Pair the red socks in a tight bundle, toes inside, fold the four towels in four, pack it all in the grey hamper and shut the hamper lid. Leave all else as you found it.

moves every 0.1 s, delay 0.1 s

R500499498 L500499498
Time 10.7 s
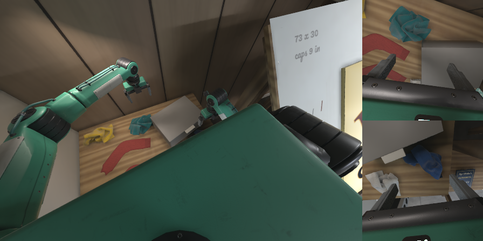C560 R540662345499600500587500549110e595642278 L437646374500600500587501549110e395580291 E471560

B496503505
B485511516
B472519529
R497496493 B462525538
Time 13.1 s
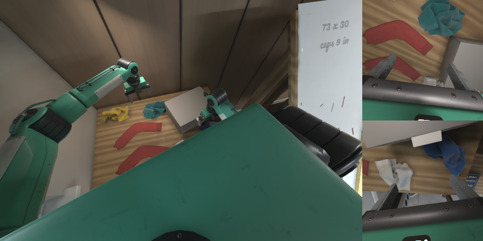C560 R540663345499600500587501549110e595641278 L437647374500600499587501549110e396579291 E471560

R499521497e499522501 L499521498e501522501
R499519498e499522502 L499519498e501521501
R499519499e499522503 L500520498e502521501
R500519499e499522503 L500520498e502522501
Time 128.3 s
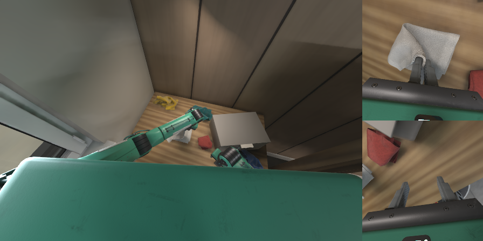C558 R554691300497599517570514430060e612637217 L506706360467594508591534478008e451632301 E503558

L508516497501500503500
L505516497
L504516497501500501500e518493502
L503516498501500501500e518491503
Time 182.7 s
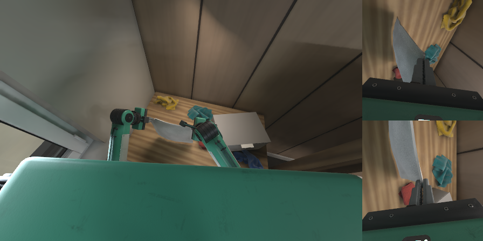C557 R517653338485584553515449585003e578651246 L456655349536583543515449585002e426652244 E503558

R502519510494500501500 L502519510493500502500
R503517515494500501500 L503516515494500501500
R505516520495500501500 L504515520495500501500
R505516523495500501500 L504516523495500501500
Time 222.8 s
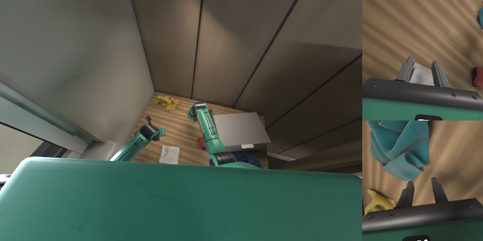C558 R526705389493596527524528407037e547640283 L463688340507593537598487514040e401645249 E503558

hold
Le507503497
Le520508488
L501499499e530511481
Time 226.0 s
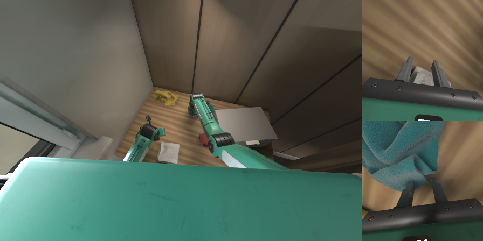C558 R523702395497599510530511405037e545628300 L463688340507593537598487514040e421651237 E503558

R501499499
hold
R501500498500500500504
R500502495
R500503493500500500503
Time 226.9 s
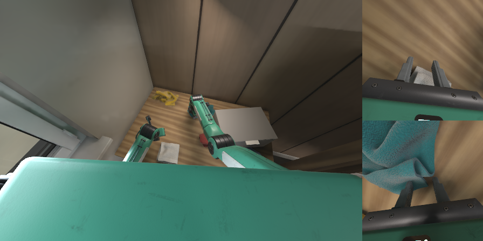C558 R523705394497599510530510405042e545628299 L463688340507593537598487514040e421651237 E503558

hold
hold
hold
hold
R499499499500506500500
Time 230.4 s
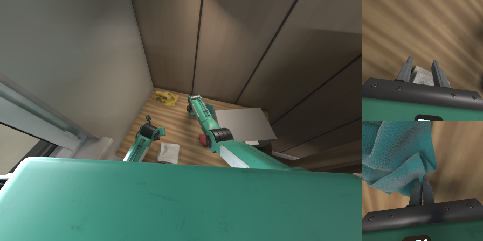C558 R521707396500600510503510401004e542623304 L463687340507593537598487514040e421651237 E503558

R501473498e500478501 L500474498e501478502
R501478498e500476503 L501478499e501479502
R501483499e500474505 L501484499e500479501
R501490499e501478506 L501491500e500484501
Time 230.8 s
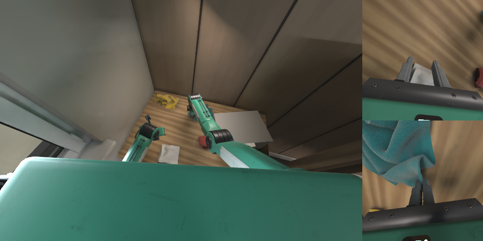C558 R521706396500599510503510401004e542624304 L463686340507593537598487514040e421651237 E503558

L500497499
hold
hold
hold
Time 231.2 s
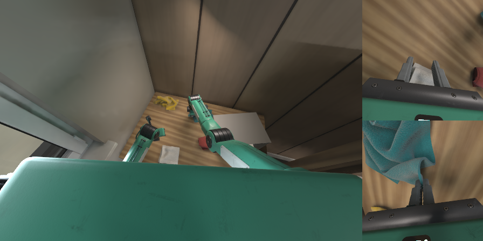C558 R521708396500600510503510401004e542623304 L463688340507593537598487514040e420651237 E503558

R496486499504499501500
R492474499507499503500
R490467496509499504500e503523473
R490466495509499504500e507519477
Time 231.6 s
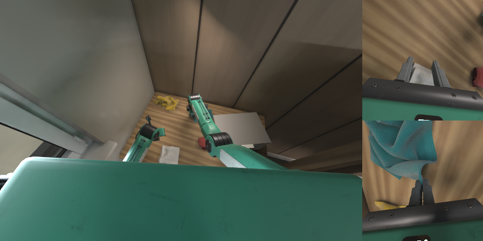C558 R520703396498599515504515401004e541628299 L463688340507593537598487514040e420651237 E503558

R491467495509499504500e505516479
R491467496509498504500e507514483
R492466495509498504500e512513485
R493465493508498504500e510511485
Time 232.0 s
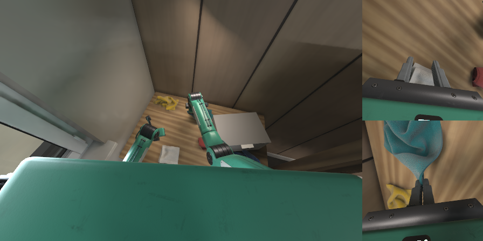C558 R516689395492596527504528404004e544636289 L463688340507593537598487514040e420651237 E503558

R494463492508498506500e505510484
R495463491509498508500e503510483
R496462490509498510500e503509483
R496461489508498511500e502508484
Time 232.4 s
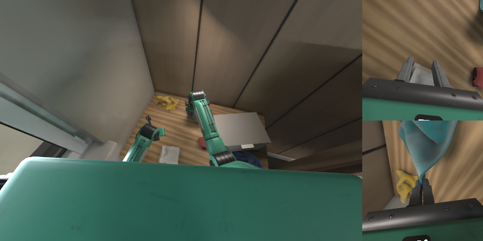C558 R513674392483591538504540408004e547640282 L463688340507593537598487514040e420651237 E503558

R496460488508497511500e501507485
R495459487509497510500e501507485
R495459487509497510500
R496460487509497511500
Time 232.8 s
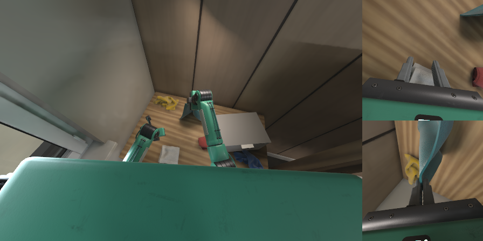C558 R511658388469582548501551414004e548644275 L463688340507593537598487514040e420651237 E503558

R497460487509497511500
R497461487508498510500
R497461487507498510500
R498463488506497510500
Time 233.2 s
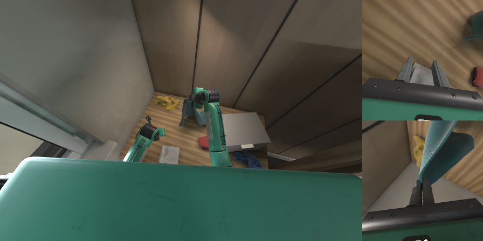C558 R510642382455570556495561421004e547646269 L463688341507593537598487514040e420651237 E503558

R499463488506496509500e502501498
R499464488506497509500e504501500
R500464488505497509500e516502502
R501465488505497510500e518501504
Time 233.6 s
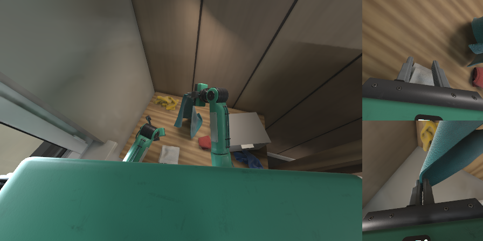C558 R509627378444558559490566426004e547647268 L463688341507593537598487514040e420651237 E503558

R501464488505497510500e510500503
R501465488505497510500
R501465488505497509500
R501469489505497508500
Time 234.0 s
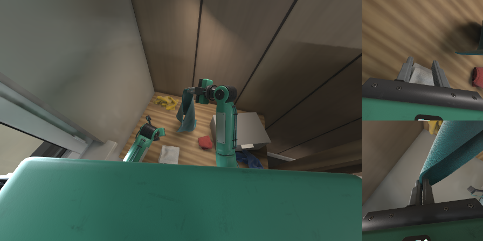C558 R509612373435546560484569430004e551647268 L463688341507593537598487514040e420651237 E503558

R500480492504498505500
hold
R500498499
R501499499500500501500
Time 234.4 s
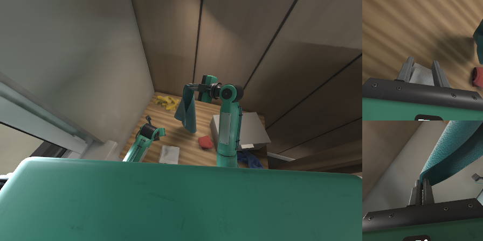C558 R509604370430538560481571433004e551647269 L463688341507593537598487514040e420651237 E503558

hold
hold
R500499499
R500499499
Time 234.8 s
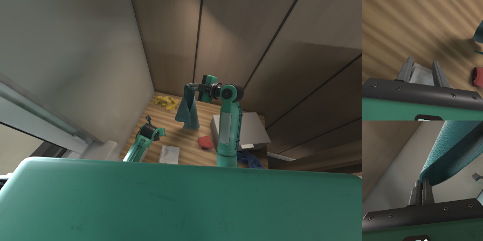C558 R509604370429537560480571433004e551647269 L463688341507593537598487514040e420651237 E503558

hold
hold
hold
hold
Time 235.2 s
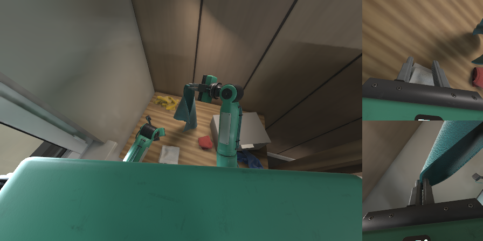C558 R509604370430537560480571432004e550647269 L463688341507593537598487514040e420651237 E503558

hold
hold
hold
hold
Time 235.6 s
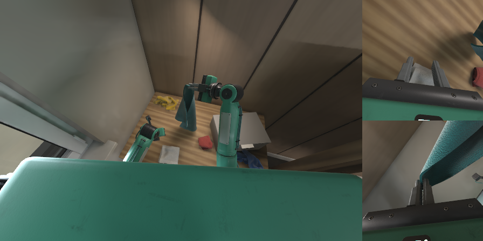C558 R509604370430537560480571433004e550647269 L463688341507593537598487514040e420651237 E503558

hold
hold
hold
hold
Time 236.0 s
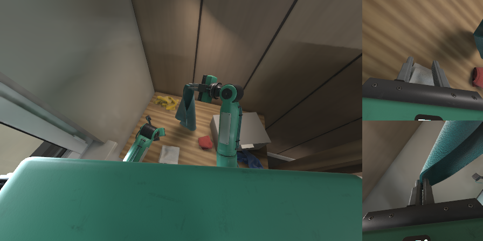C558 R509604370430538560480571432004e550647269 L463688341507593537598487514040e420651237 E503558

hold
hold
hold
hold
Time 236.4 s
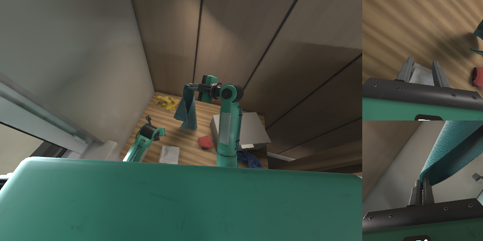C558 R509604370430538560480571432004e550647269 L463688341507593537598487514040e420651237 E503558

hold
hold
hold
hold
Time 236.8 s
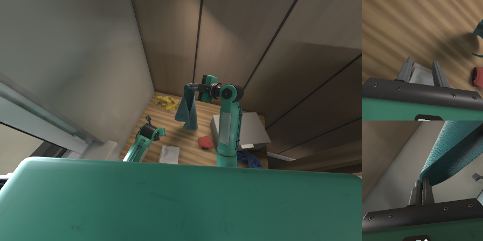C558 R509604370430538560480571432004e550647269 L463688341507593537598487514040e420651237 E503558

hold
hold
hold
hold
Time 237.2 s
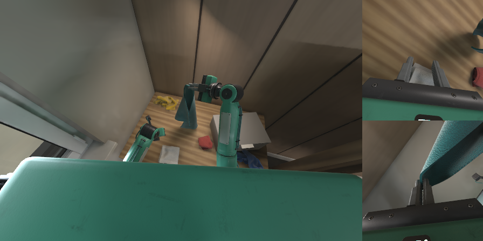C558 R509604370430538560480571432004e550647269 L463688341507593537598487514040e420651237 E503558

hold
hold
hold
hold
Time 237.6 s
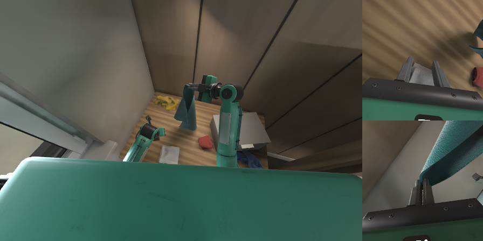C558 R509604370430538560480571432004e550647269 L463688341507593537598487514040e420651237 E503558

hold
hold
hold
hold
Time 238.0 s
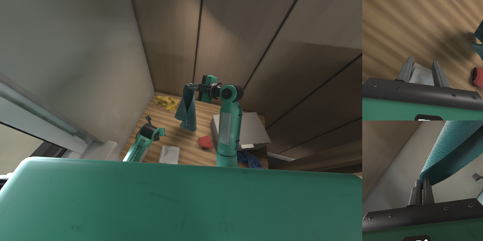C558 R509604370430538560480571432004e550647269 L463688341507593537598487514040e420651237 E503558

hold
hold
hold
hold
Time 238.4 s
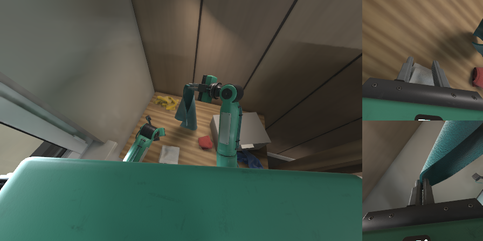C558 R509604370430538560480571432004e550647269 L463688341507593537598487514040e420651237 E503558

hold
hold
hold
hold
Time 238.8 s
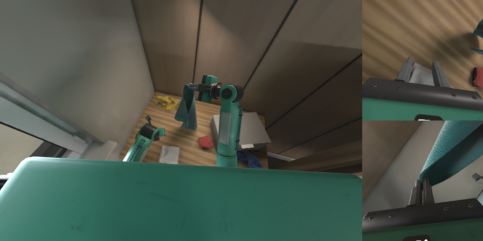C558 R509604370430538560480571432004e550647269 L463688341507593537598487514040e420651237 E503558

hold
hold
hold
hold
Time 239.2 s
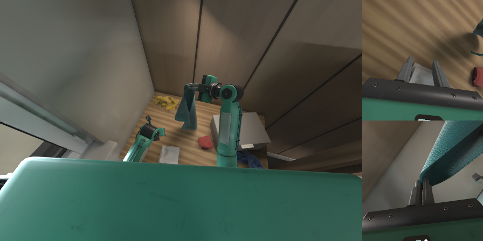C558 R509604370430538560480571432004e550647269 L463688341507593537598487514040e420651237 E503558

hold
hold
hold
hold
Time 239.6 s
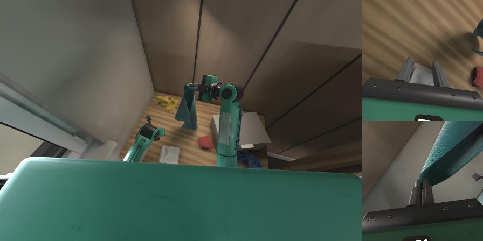C558 R509604370430538560480571432004e550647269 L463688341507593537598487514040e420651237 E503558

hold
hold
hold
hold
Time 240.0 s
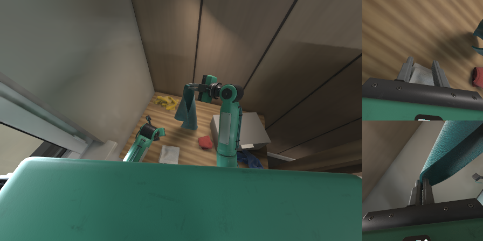C558 R509604370430538560480571432004e550647269 L463688341507593537598487514040e420651237 E503558

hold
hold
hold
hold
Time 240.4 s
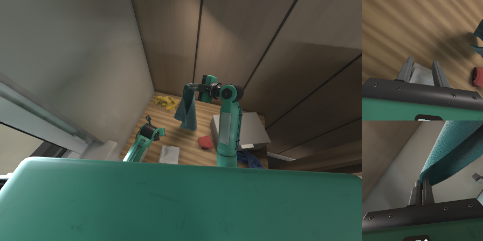C558 R509604370430538560480571432004e550647269 L463688341507593537598487514040e420651237 E503558

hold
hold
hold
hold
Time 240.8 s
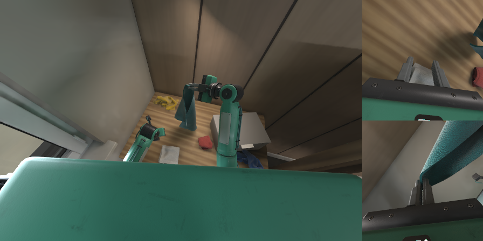C558 R509604370430538560480571432004e550647269 L463688341507593537598487514040e420651237 E503558

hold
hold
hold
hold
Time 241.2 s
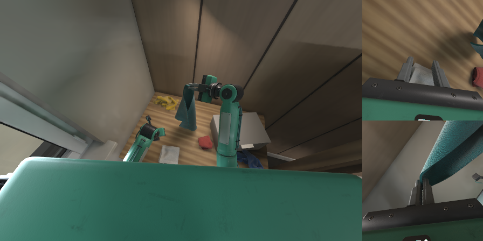C558 R509604370430538560480571432004e550647269 L463688341507593537598487514040e420651237 E503558

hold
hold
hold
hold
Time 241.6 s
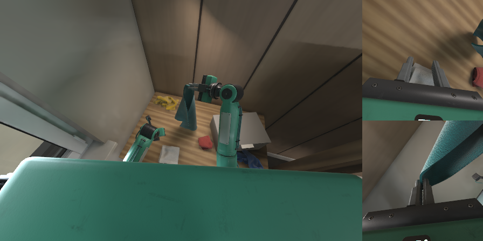C558 R509604370430538560480571432004e550647269 L463688341507593537598487514040e420651237 E503558

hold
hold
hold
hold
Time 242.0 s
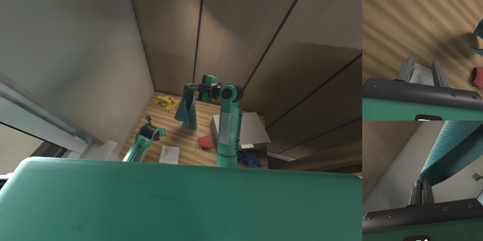C558 R509604370430538560480571432004e550647269 L463688341507593537598487514040e420651237 E503558

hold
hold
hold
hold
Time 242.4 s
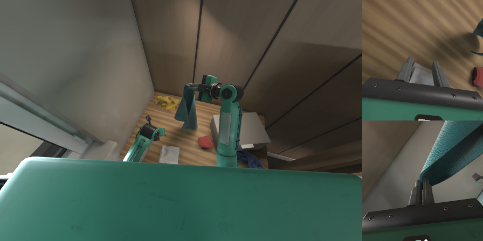C558 R509604370430538560480571432004e550647269 L463688341507593537598487514040e420651237 E503558

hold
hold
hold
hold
